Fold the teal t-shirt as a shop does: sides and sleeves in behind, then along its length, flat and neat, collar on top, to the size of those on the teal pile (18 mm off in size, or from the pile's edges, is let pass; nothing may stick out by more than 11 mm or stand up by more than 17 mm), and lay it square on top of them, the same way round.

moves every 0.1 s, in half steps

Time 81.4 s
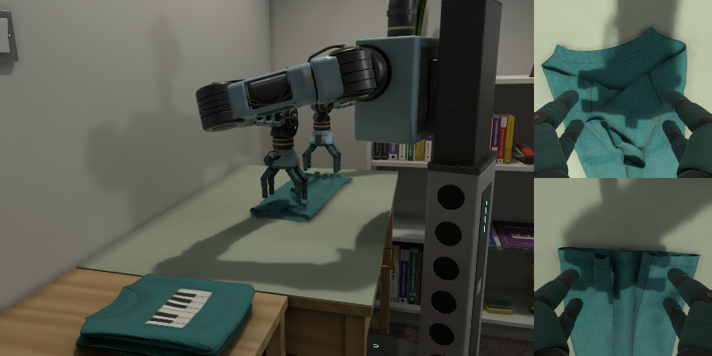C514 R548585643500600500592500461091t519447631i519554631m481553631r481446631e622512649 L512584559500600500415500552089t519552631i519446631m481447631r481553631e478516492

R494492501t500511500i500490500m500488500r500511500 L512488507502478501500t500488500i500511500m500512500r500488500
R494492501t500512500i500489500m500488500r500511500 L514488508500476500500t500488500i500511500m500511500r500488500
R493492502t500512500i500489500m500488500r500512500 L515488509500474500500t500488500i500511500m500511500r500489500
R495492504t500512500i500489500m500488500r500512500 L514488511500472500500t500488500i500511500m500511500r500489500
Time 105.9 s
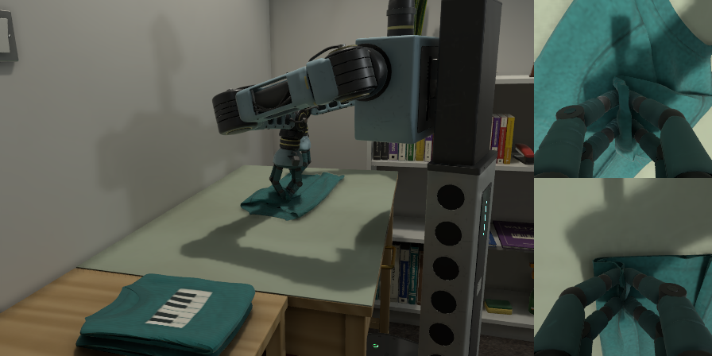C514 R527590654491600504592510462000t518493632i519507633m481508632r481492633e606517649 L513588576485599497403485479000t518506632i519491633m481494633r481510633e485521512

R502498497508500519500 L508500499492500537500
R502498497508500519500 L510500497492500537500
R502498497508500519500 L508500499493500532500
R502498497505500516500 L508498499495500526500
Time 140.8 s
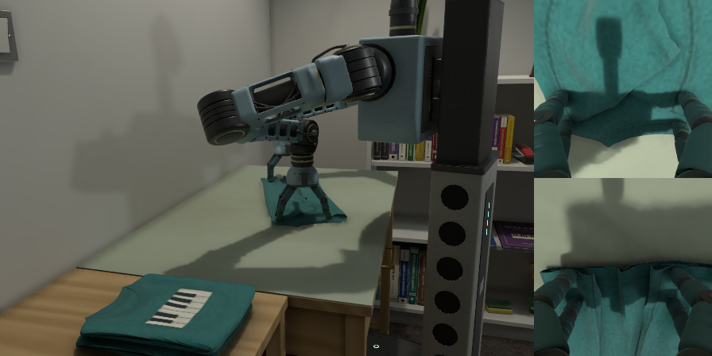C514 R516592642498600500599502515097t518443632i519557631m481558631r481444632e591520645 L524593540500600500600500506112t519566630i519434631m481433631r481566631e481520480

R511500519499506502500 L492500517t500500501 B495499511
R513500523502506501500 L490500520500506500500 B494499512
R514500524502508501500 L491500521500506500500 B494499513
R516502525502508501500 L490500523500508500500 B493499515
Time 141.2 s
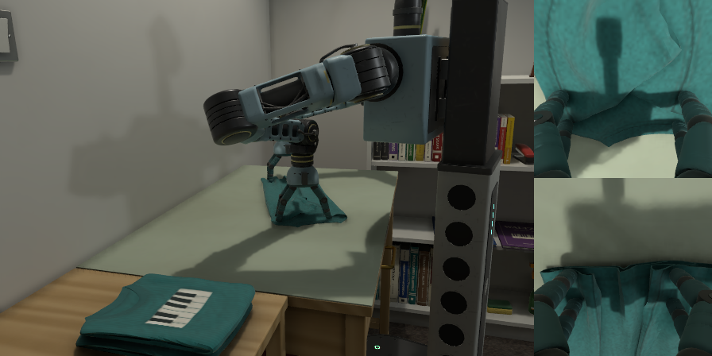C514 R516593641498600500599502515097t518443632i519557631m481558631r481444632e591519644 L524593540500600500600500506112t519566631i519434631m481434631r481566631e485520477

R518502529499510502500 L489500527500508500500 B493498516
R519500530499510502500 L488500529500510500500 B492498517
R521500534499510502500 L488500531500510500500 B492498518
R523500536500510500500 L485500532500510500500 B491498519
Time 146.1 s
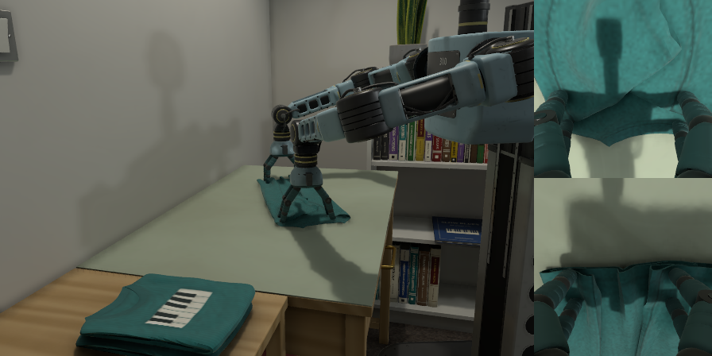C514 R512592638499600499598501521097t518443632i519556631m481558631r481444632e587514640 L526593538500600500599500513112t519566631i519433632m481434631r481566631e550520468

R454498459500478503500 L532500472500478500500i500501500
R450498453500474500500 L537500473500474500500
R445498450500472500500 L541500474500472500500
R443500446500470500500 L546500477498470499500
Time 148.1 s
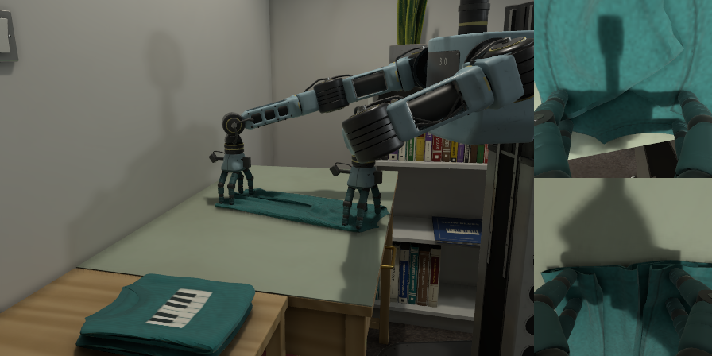C514 R475592585500600498545502589097t518443632i519557631m481558631r481444632e550519593 L563593533499600500553501585112t519566631i519434631m481434631r481566631e552527458

R495500438499478502500 L534500509501478498500
R501500443500480503500 L532500507501480498500t500500499
R507500449500482503500 L531500506500482500500
R510498455499484502500 L529500505500484500500
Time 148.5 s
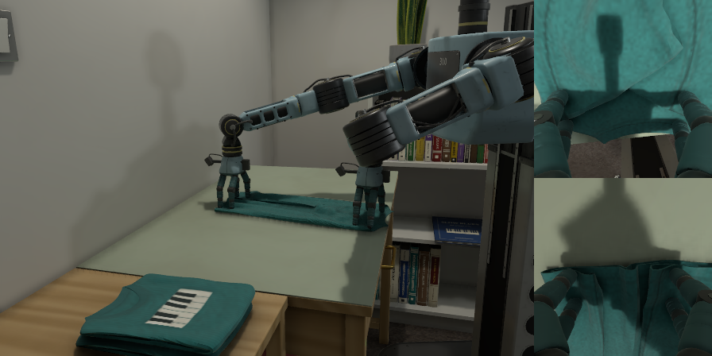C514 R475592576499600499535502594097t518443632i519557631m481558631r481444632e549519587 L568593534500600500543500590112t519566630i519434631m481434631r481566631e553529460

R511498460500488500500 L527500501500488500500
R513498467498490499500 L526500500500490500500
R515500468500492500500 L525500497500492500500t500500501i500501500
R517500475 L524500496500494500500
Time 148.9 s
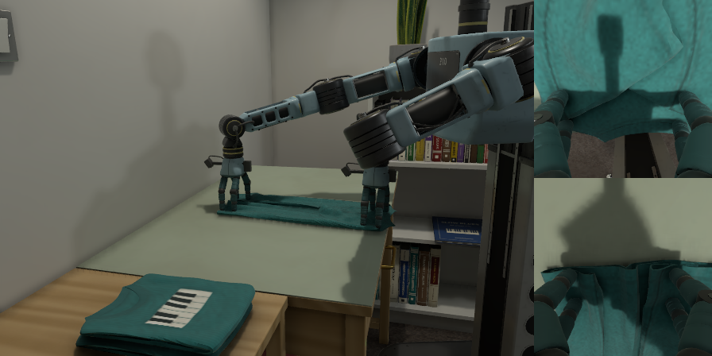C514 R476592571500600498529502596097t518443632i519557631m481558631r481444632e550519587 L571593534499600500537500593112t519567631i519434631m481434631r481566631e553530461

R518500481499496502500 L522500494t500499501
R519498485 L521500493
R520498488498498499500 L518500494500498500500
R519498489 L516500492
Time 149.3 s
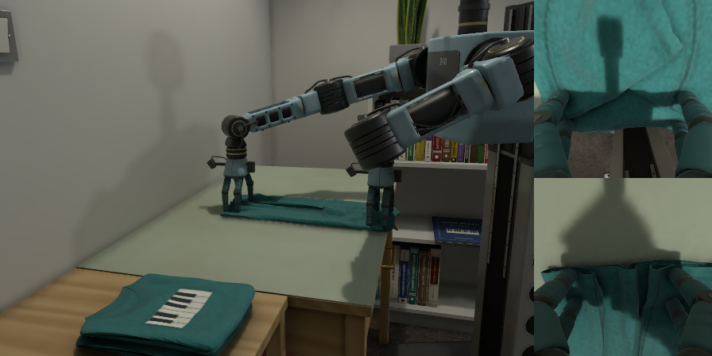C514 R479592569499600498528502596097t518443632i519557631m481558631r481444632e551520592 L574593534499600500536500593112t519566631i519435631m481434631r481566631e554531461

R519500492 L516500492
R518500494 L516500492
R515498494 L515500494i500499500
R511498496 L511500496
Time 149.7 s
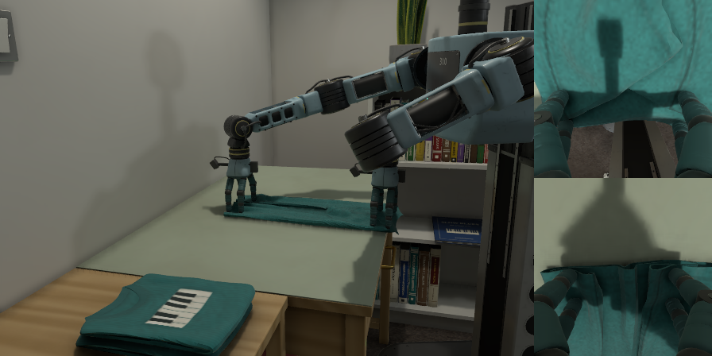C514 R481592568500600498528502596097t518443632i519556631m481558631r481444632e551520595 L577593533499600500536500593112t519566631i519434631m481434631r481566631e554531461

hold
hold
Lt500499500
hold
Li500501501
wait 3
R503484500 L501484498
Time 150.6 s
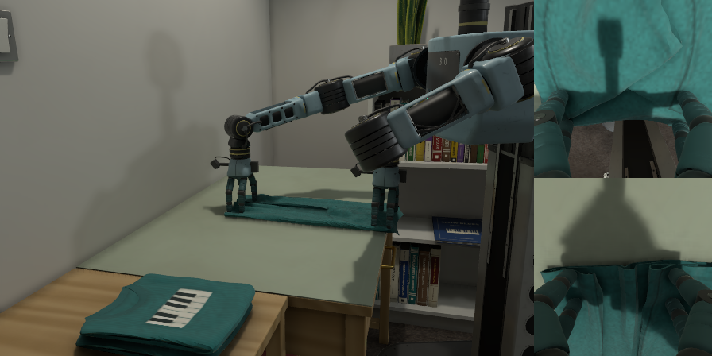C514 R481592567500600498528502596097t518443632i519556631m481558631r481444632e551520595 L577593533499600500536500593112t519566631i519434631m481434631r481566631e554531461

R504468501 L501468498i500501500
R504450501 L498452499t500501500
R506440502500502500500 L494442498500498500500
R508434503500514500500t500494500i500507500m500505500r500494500 L490436497500486500500i500499500
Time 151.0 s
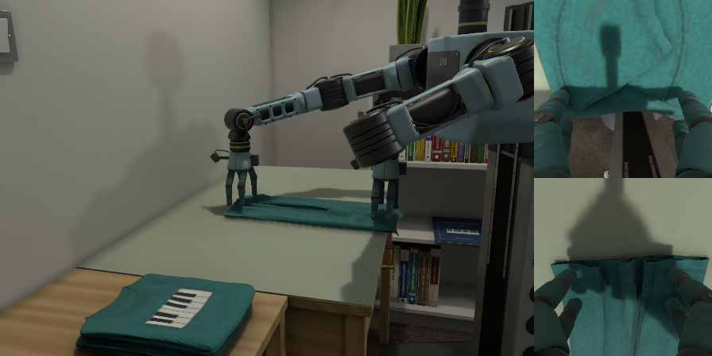C514 R482586568500600498528502596096t518443632i519556631m481557631r481444632e552518598 L577587533499600500536500593112t519566631i519435632m481434631r481566631e553529460

R511430506500526500500 L485432496500472500500
R514430508500536500500 L479430494498462499500
R519430512501542498500 L472430493498456499500
R523432516501544498500 L465434493500454500500
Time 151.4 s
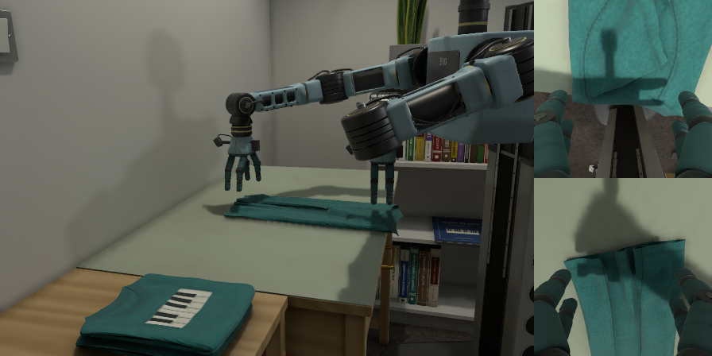C514 R483575569499600498544502590109t518437631i519563631m481562631r481438632e553513604 L573576532500600500519500598112t519567631i519434632m481434631r481566631e551525459

R526436518501544498500 L456438491500454500500
R528440522501544498500 L450442489500454500500e488458483
R532446525501544498500 L443446489500456500500
R535452527501544498500 L437450486499456502500
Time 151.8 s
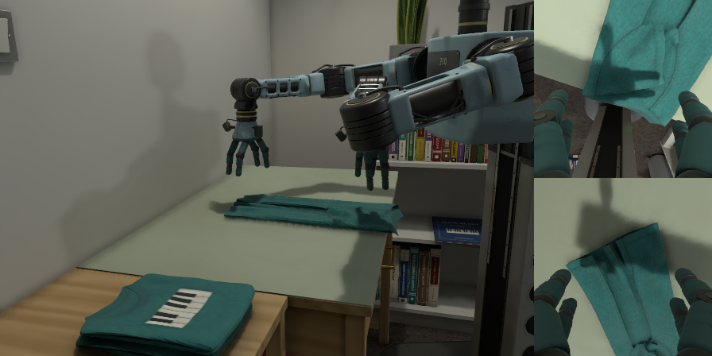C514 R487566572499600499564502576109t518437631i519563631m481562631r481438632e555510610 L565566531500600500493500600112t519567631i519434632m481434631r481566631e550520457

R538456530501544498500 L431456487499456502500
R539462531501544498500 L427464486499454502500
R541468532501544498500 L425470485500454500500e495468481
R541476529501544498500 L425476485500454500500e494462478
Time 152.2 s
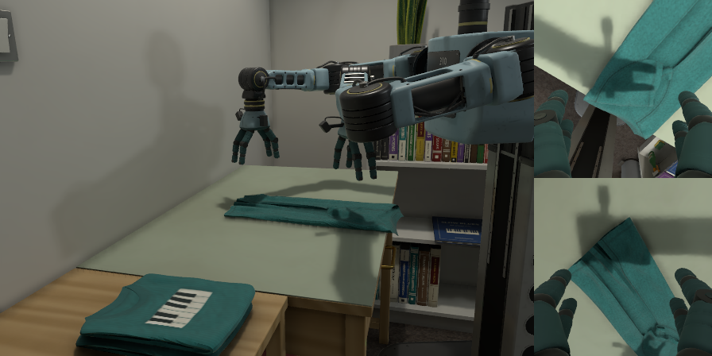C514 R493559578499600499581501558109t518437631i519563631m481562631r481438632e559508618 L554560529500600499469501595112t519567631i519434632m481434631r481566631e549516454

R541480529501544498500 L428480485502454501500e495462484
R538486527500544497500 L433484486500454503500e497476490
R533490523500542497500 L441488487500458503500
R523494516501530498500 L459492491500470500500
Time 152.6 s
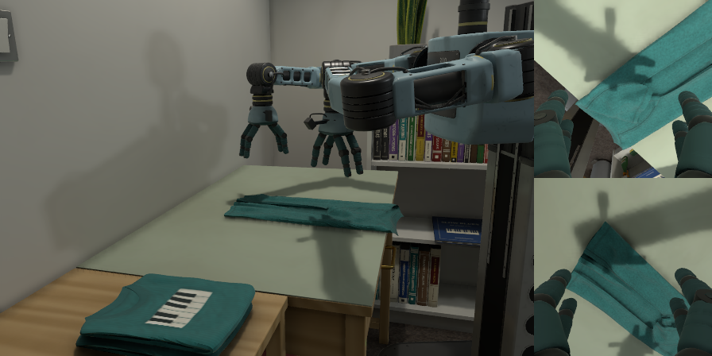C514 R499557582500600499593501537109t518437631i519563631m481562631r481438632e564507624 L543557527500600500446500584112t519567631i519434632m481434631r481566631e548511451

R514496508501518498500 L479496494500482500500
hold
hold
hold
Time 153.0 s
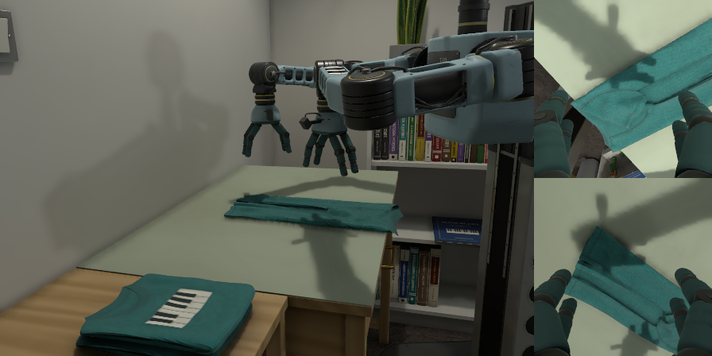C514 R500557583500600500596500529109t518437631i519563631m481562631r481438632e565507625 L540557526500600499439501579112t519567631i519434632m481434631r481566631e548511451

hold
B502500496
B506499483
B512497465
B518496449
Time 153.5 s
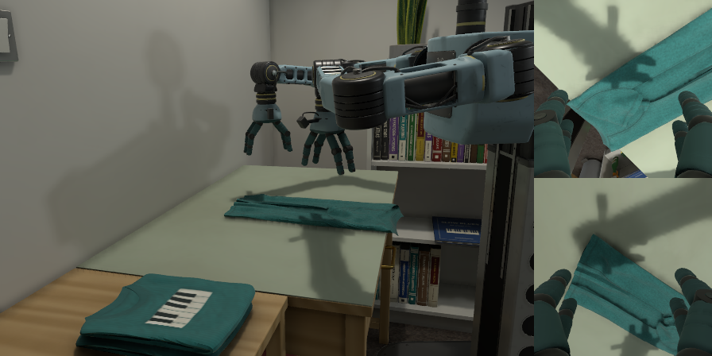C514 R502556590500600500597500525109t518437631i519563631m481562631r481438632e567507628 L538557531500600500443500582112t519567631i519434632m481434631r481566631e542511456

B522495439
B524494435
B522494438
B519496447
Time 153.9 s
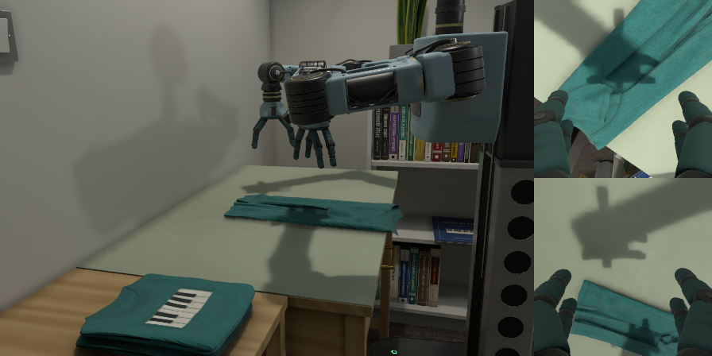C514 R507557616501600500600500507109t518437631i519563631m481562631r481438632e579507641 L532557551500600499460501591112t519567631i519434632m481434631r481566631e523511476

B513497462
B507498479
hold
hold
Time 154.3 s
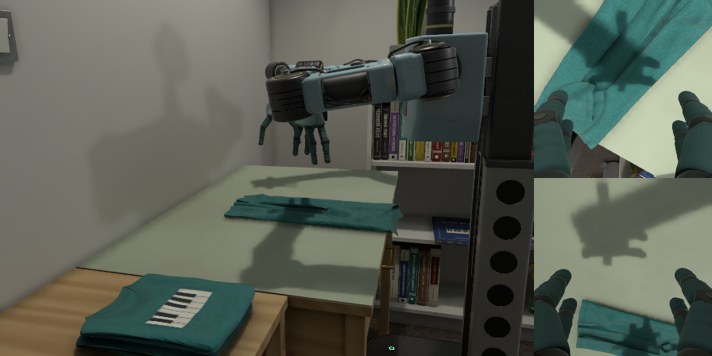C514 R511557626500600500600500499109t518437631i519563631m481562631r481438632e585507646 L531557560500600499467501594112t519567631i519434632m481434631r481566631e516511486

hold
hold
hold
hold
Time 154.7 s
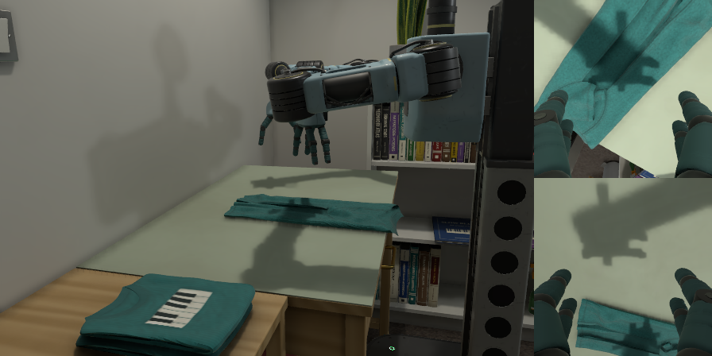C514 R511557626500600500600500499109t518437631i519563631m481562631r481438632e585507646 L531557559500600499466501594112t519567631i519434632m481434631r481566631e516511485

hold
R501498496i500499500m500499500 L500498497t500499500i500502500m500501500r500499500
R495498486t500511500i500488500m500488500r500511500 L486500492500494500500t500488500i500512500m500512500r500488500
R488500476500502500500 L470500489500490500500t500488500
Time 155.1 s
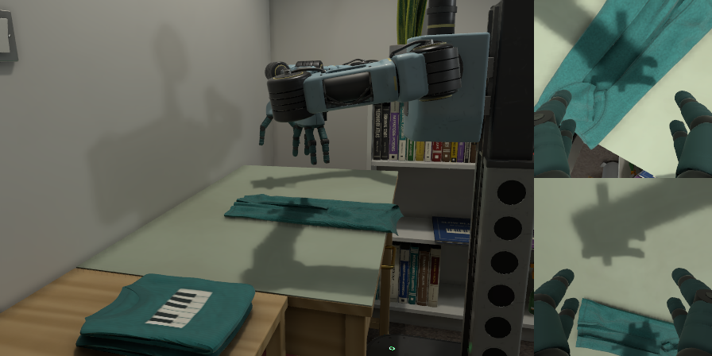C514 R510557625500600500600500499097t518443632i519557632m481556631r481443632e584507646 L530557559500600499465501594103t519559632i519440632m481440632r481560632e516511485

R481500462500504500500t500510499i500489499m500489499r500510499 L455500483500484500500t500489499i500510499m500511499r500489499
R477500454500506500500t500510499i500489499m500489499r500509499 L446502481500482500500t500489499i500509499m500510499r500490499
R475502448500506500500t500511500i500489500m500488500r500510500 L438502479500478500500t500488500i500510500m500511500r500489500
R473504446500506500500t500512500i500487500m500487500r500511500 L435504480502476501500t500487500i500511500m500512500r500488500
